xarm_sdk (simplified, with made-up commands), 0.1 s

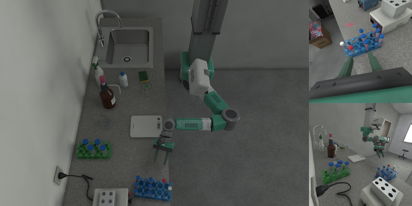R 504 -229 1068, 71 -21 -67, -28 -96 -1, 45. Base. Camera 974 -267 2329, -57 1 -82, 1 100 0
arm.set_servo_cartesian([504.0, -228.7, 1067.7, -179.4, -47.9, -16.9])
arm.set_gripper_position(348)
base.move(0.0, 0.0, 0.0)

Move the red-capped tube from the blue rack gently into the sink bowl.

arm.set_servo_cartesian([537.5, -208.6, 1060.0, -180.2, -47.9, -14.8])
base.move(0.0, 0.1, 0.0)
